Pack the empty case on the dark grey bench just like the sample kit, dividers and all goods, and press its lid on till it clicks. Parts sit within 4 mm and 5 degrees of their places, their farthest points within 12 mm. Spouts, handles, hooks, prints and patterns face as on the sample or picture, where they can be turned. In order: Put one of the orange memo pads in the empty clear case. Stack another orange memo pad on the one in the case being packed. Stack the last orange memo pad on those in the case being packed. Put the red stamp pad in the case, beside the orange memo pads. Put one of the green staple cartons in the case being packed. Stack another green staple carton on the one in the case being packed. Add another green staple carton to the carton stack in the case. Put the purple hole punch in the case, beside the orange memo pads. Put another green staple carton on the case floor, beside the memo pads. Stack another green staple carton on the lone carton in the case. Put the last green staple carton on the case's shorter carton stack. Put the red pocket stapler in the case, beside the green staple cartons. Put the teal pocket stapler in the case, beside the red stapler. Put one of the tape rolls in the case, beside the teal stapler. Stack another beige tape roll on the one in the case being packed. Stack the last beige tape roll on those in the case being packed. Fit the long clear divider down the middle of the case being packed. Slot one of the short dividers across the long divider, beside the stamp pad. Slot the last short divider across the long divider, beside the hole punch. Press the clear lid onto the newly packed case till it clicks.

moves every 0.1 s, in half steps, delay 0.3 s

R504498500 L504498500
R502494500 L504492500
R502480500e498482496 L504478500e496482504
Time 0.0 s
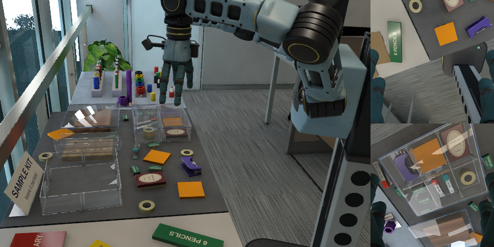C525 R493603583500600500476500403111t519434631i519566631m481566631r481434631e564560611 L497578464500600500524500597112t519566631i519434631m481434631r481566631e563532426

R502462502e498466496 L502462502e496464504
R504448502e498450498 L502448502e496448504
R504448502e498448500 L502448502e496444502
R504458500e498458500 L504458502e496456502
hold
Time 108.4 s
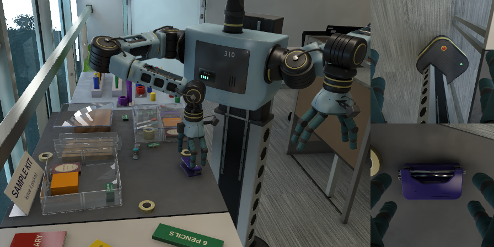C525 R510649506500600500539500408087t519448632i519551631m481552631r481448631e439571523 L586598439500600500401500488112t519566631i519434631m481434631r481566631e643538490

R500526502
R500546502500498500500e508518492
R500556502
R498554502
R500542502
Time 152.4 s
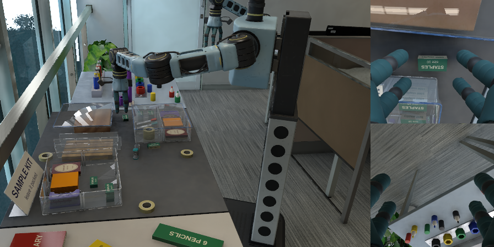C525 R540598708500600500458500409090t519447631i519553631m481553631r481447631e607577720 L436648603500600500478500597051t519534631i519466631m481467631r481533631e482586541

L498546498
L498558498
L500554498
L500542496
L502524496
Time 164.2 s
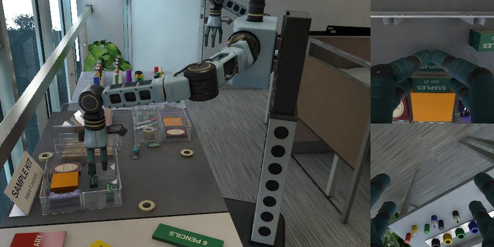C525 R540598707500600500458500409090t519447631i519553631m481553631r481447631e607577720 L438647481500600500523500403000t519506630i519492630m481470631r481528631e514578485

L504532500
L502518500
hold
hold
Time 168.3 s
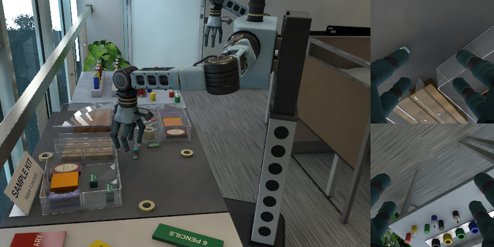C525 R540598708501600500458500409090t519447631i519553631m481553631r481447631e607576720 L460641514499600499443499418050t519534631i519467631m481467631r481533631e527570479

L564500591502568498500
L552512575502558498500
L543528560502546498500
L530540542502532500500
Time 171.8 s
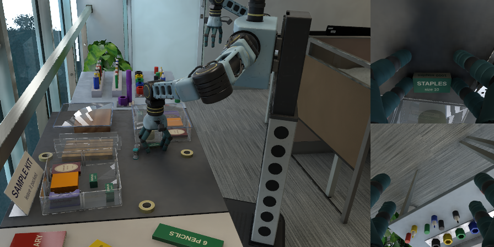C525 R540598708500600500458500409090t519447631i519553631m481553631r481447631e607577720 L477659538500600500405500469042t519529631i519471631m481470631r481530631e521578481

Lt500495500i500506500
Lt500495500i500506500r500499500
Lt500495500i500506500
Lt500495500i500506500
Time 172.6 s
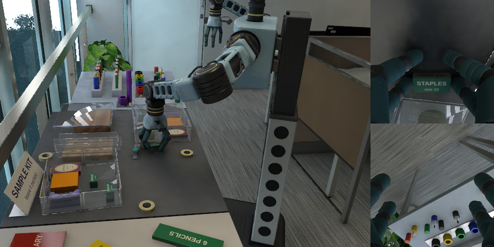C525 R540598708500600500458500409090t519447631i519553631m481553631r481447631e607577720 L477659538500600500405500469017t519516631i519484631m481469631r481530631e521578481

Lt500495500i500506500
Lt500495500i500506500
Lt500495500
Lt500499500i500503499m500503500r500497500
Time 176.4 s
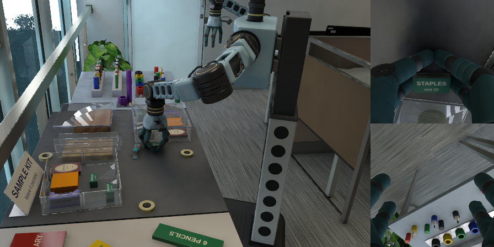C525 R540598708500600500458500409090t519447631i519553631m481553631r481447631e607577720 L477659538500600500405500469000t519508630i519495631m481470631r481529631e521578481

L498418496500504500500
L493412490500510500500
L481424475500518500500
L470446460500530498500
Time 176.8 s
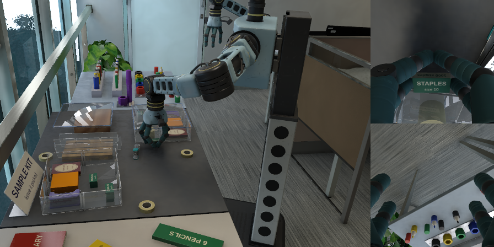C525 R540598708500600500458500409090t519447631i519553631m481553631r481447631e607577720 L477651538500600500405500469000t519508630i519495631m481470631r481529631e523575480

L457470442500546498500
L442486423500560500500
L429494406500572500500
L421498398500580502500
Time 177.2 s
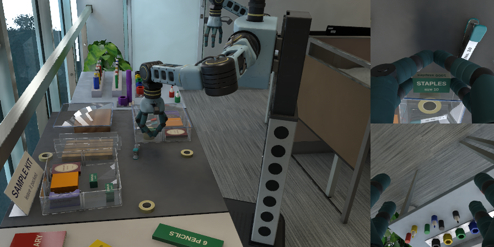C525 R540598708500600500458500409090t519447631i519553631m481553631r481447631e607577720 L473641533500600500402500483000t519508630i519495631m481470631r481529631e525572479

L417498394500584502500
L417500390500586502500
L415500390500588502500
L415500390500588502500
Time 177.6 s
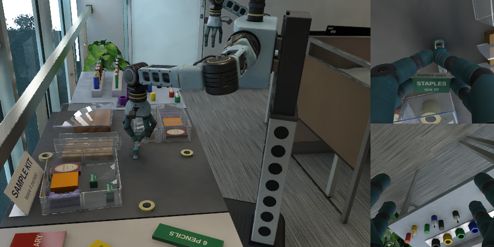C525 R540598708500600500458500409090t519447631i519553631m481553631r481447631e607577720 L461641518500600500403500523000t519508630i519495631m481470631r481529631e525571479

L415500390498588502500
L415500390498588502500
L417500394498584502500i500503498
L425500400498578502500
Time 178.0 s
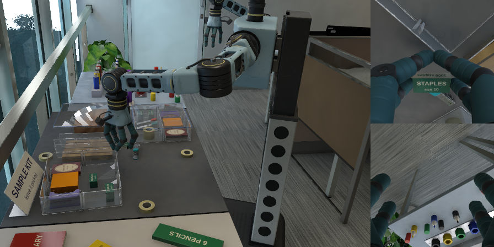C525 R540598707500600500458500409090t519447631i519553631m481553631r481447631e607577720 L447641501501600501424500565000t519508630i519495631m481470631r481529631e520575481

L436504417498568502500e436520543
L449512431498556502500e446512541
L464524452498540502500i500504499e454514538
L477532471498524502500e469512528
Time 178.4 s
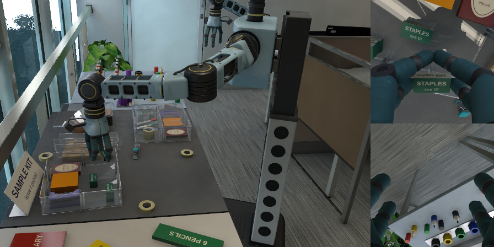C525 R539598707500600500458500409090t519447631i519553631m481553631r481447631e607577720 L435641485501600501458499591000t519508630i519494630m481470631r481529631e511579487

L489530485498512502500e485510517
L496522494498506502500e492506508
Le498508504
hold
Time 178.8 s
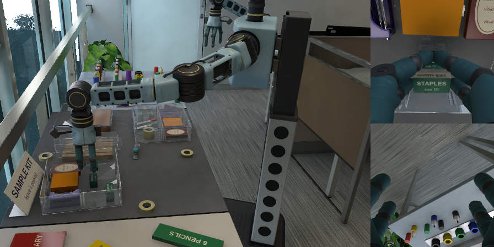C525 R539598707500600500458500409090t519447631i519553631m481553631r481447631e607577720 L430645479501600501475499597000t519508630i519495631m481470631r481529631e504581492

Li500503498
hold
hold
hold
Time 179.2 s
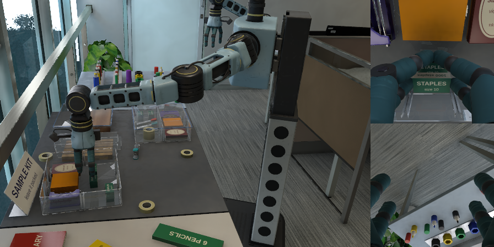C525 R540598707500600500458500409090t519447631i519553631m481553631r481447631e607577720 L430647479500600501476500597000t519508630i519495631m481470631r481529631e504582493

hold
Li500504499
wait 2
L502504502
L502512502
L502522502
L502528502
L502526502i500503498
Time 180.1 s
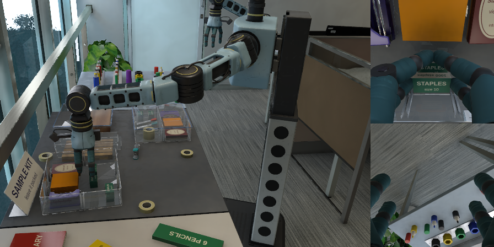C525 R540598707500600500458500409090t519447631i519553631m481553631r481447631e607577720 L430647479500600500476500597000t519508630i519495631m481470631r481529631e504582493

L502520502
L502512500
L502506500
hold
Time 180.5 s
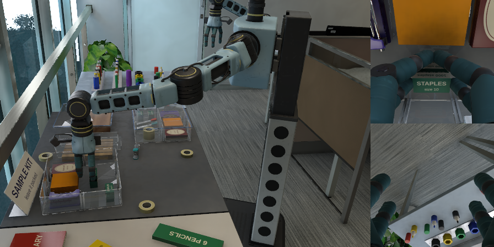C525 R539598707500600500458500409090t519447631i519553631m481553631r481447631e607577720 L429652479500600500476500597000t519508630i519494630m481470631r481529631e504584494

hold
Li500504499
hold
hold
hold
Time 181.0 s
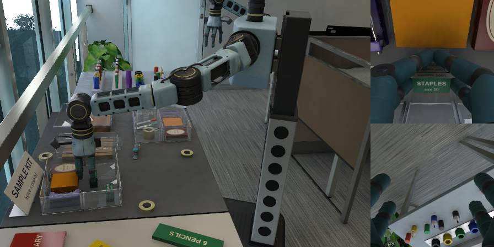C525 R540598707500600500458500409090t519447631i519553631m481553631r481447631e607577720 L429653479500600500476500597000t519508630i519495631m481470631r481529631e503584494

hold
L502496502
hold
hold
Li500503498
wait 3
Lt500499499i500503499
Lt500505501i500495501m500502500r500498500
Lt500517501i500482501m500499500r500502500
Lt500524501i500474501m500497500r500504500
Lt500520500i500477500m500497500r500504500
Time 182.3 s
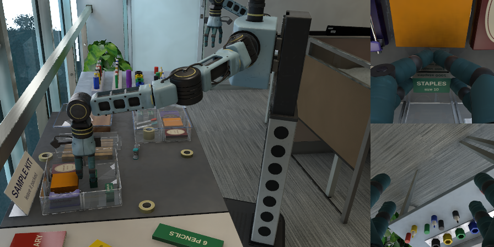C525 R540598707500600500458500409090t519447631i519553631m481553631r481447631e607577720 L429652479500600500476500597000t519508630i519494630m481470631r481529631e503584494

Lm500497500r500503500
hold
Lm500499500
hold
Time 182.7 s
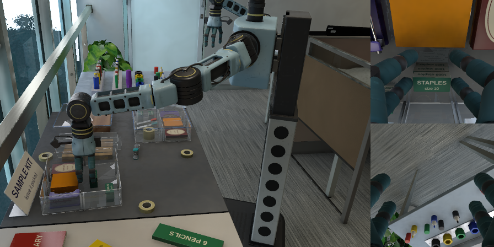C525 R540598707500600500458500409090t519447631i519553631m481553631r481447631e607577720 L429652479500600500476500597044t519531631i519471631m481468631r481532631e503584494

hold
L502490500
L502482500
L502474500
L502472500
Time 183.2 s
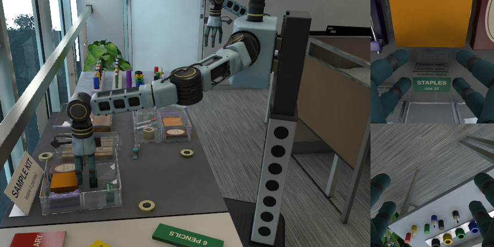C525 R540598707500600500458500409090t519447631i519553631m481553631r481447631e607577720 L429652479500600500476500597050t519533631i519467631m481466631r481533631e503584494

hold
hold
L502494500
hold
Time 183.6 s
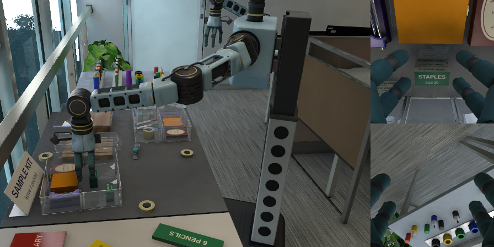C525 R540598707500600500458500409090t519447631i519553631m481553631r481447631e607577720 L429649479500600500476500597050t519533631i519467631m481466631r481533631e504583493

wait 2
L502498504498492500500t500495500i500505500m500505500r500495500
L504498508498480500500
L503498514500458500500t500495500i500505500m500505500r500495500
L505498522500436500500t500495500i500505500m500505500r500495500
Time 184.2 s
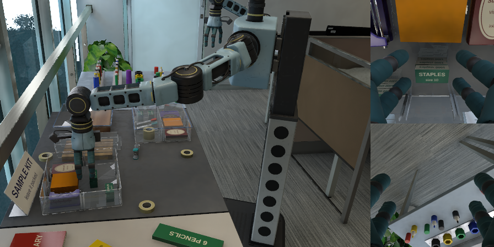C525 R540598707500600500458500409090t519447631i519553631m481553631r481447631e607577720 L429648479500600500476500597050t519533631i519467631m481467631r481533631e504583493

L505498530500412500500t500495500i500505500m500505500r500495500
L504498536500394500500t500495500i500505500m500505500r500495500
L504500540500384500500t500495500i500505500m500505500r500494500
L504500542500378500500t500495500i500505500m500505500r500494500
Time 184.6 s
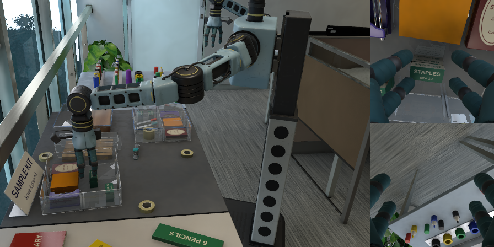C525 R540598707500600500458500409090t519447631i519553631m481553631r481447631e607577720 L430648482500600500454500589038t519527631i519473631m481472631r481527631e505583492

L506500542500378500500t500495500i500505500m500505500r500494500
L506498540500380502500t500495500i500505500m500505500r500494500
L506498534500394502500t500495500i500505500m500505500r500494500
L505500528500410500500t500495500i500505500m500505500r500494500
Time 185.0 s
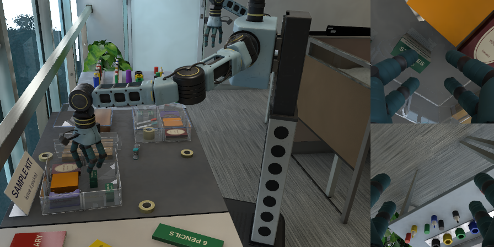C525 R540598707500600500458500409090t519447631i519553631m481553631r481447631e607577720 L430648488500600500411500546026t519520631i519478631m481478631r481521631e506583491

L503506520502434500500t500495500i500505500m500505500r500494500
L503516514502456500500t500495500i500505500m500505500r500494500
L504534506500476500500t500495500i500505500m500505500r500494500
L504548500t500495500i500505500m500505500r500494500
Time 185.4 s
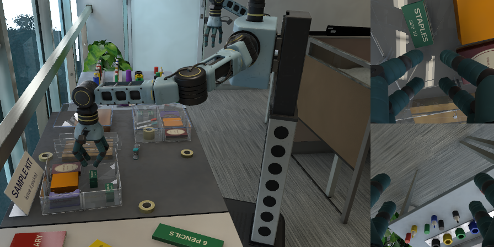C525 R540598707500600500458500409090t519447631i519553631m481553631r481447631e607577720 L431648493500600499400500491014t519514631i519484631m481484631r481514631e507583491

L504552496500496500500t500495500i500505500m500505500r500494500
L502546494t500495500i500505500m500505500
L504530490i500505500m500505500
L507516484t500499500i500503500m500503500
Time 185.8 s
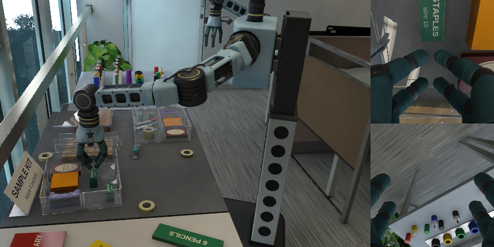C525 R540598707500600500458500409090t519447631i519553631m481553631r481447631e607577720 L431654494500600500403500476003t519508631i519490631m481489631r481508631e506585492

L509504472t500495498i500507497m500506497r500493497
L512500459i500506497m500505497r500493497
L515498449t500494497i500508496m500507496r500492496
L515498445t500492496i500511495m500511495r500489494
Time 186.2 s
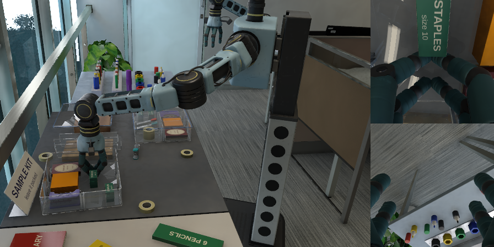C525 R539598707500600500458500409090t519447631i519553631m481553631r481447631e607577720 L431659492500600500403500476000t519506632i519492632m481492632r481506632e506586492

L515498445t500494497i500509496m500509497r500491496
L515498447
L514498451
L514498457
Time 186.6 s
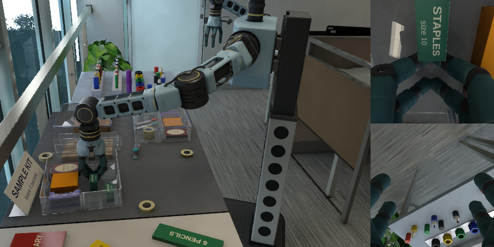C525 R540598707500600500458500409090t519447631i519553631m481553631r481447631e607577720 L433659485500600500403500476000t519504631i519493631m481493631r481504631e508586491

L509498470
hold
hold
hold
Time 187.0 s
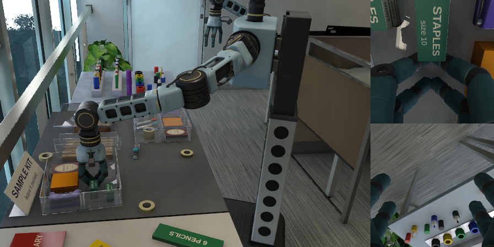C525 R540598707500600500458500409090t519447631i519553631m481553631r481447631e607577720 L435659477500600500403500476000t519504631i519493631m481493631r481505631e508585490

hold
L504498494
L505498488
L505500480
L505500480
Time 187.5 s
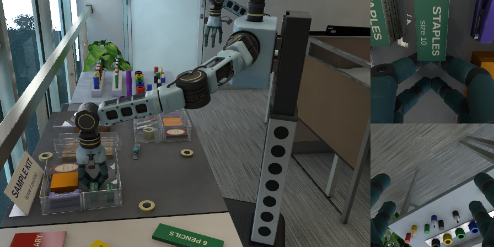C525 R540598707500600500458500409090t519447631i519553631m481553631r481447631e607577720 L435659476500600500403500476000t519504631i519493631m481493631r481505631e508585490

hold
L502498492
hold
L502498498
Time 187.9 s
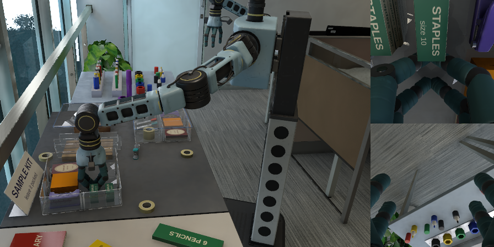C525 R540598707500600500458500409090t519447631i519553631m481553631r481447631e607577720 L436659473500600500403500476000t519504631i519493631m481493631r481505631e508586490

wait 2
L502494506t500497498i500506497m500506497r500494497
L499486514t500507500i500496499m500496499r500505499
L499470514t500518500i500484500m500484500r500518500
L499450512t500521500i500481500m500481500r500521500
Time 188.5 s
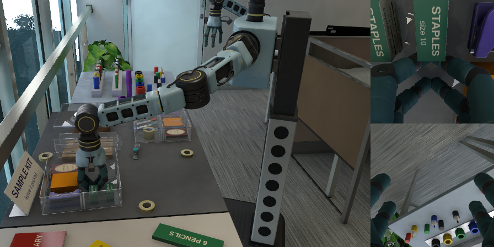C525 R540598707500600500458500409090t519447631i519553631m481553631r481447631e607577720 L436659472500600500403500476000t519504631i519493631m481493631r481505631e508585490

L500426508t500516500
L504408504i500491500m500491500
L516406503500506498500
L530416503500514498500r500502500
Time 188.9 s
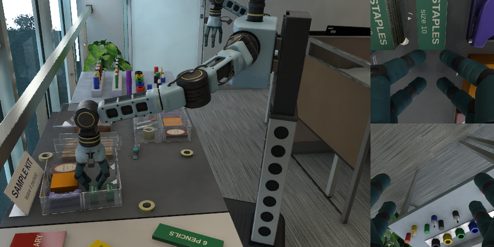C525 R539598707500600500458500409090t519447631i519553631m481553631r481447631e607577720 L435654474500600500403500476027t519522631i519479631m481479631r481520631e509583489

L550438506500524496500
L566464509500532494500
L580490510500538492500
L582510510502540492500
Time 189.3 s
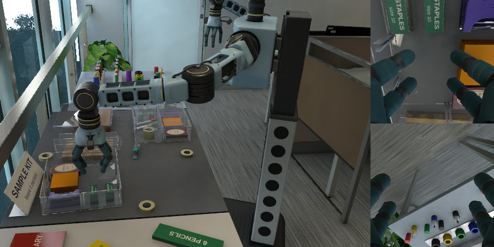C525 R540598707501600500458500409090t519447631i519553631m481553631r481447631e607577720 L437640475500600499402500480038t519527631i519473631m481473631r481527631e514578485

L572530510502534492500
L554548507502526494500
L534564504502516496500
L518572503
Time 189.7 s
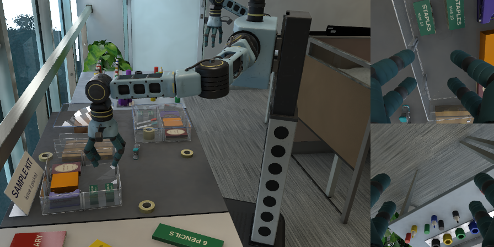C525 R540598707500600500458500409090t519447631i519553631m481553631r481447631e607577720 L449638476503600499400503500038t519527631i519473631m481473631r481527631e524572480

L510576500
L506572500500502500500
L504560500
L504542498
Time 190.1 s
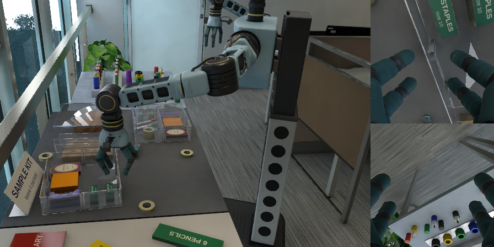C525 R539598707500600500458500409090t519447631i519553631m481553631r481447631e607577720 L454648477505600499401505509038t519527631i519473631m481473631r481527631e525573479

L504524494
L504512492
L504504490
L504500490
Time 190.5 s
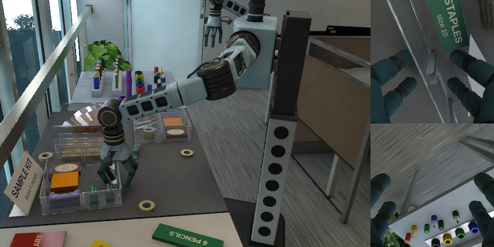C525 R539598707500600500458500409090t519447631i519553631m481553631r481447631e607577720 L455657477506600499401506509038t519527631i519473631m481473631r481527631e523575480

L502498492
hold
hold
hold
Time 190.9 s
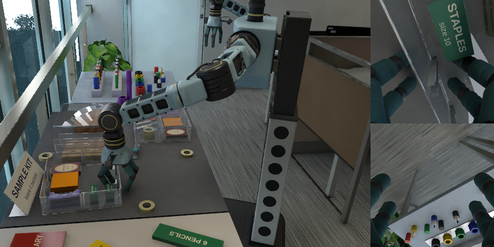C525 R540598707500600500458500409090t519447631i519553631m481553631r481447631e607577720 L455658475505600499401506509038t519527631i519473631m481473631r481527631e523575480

L502494506
L500488510
L500466510
L500444508
L502422504
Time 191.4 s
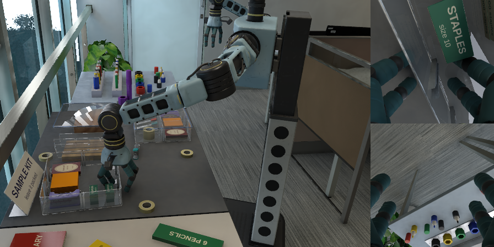C525 R540598707500600500458500409090t519447631i519553631m481553631r481447631e607577720 L455658475505600499401505509038t519527631i519473631m481473631r481527631e523575480

L502412504
L505422514500504500500
L509440528500508500500
L515464555500514502500
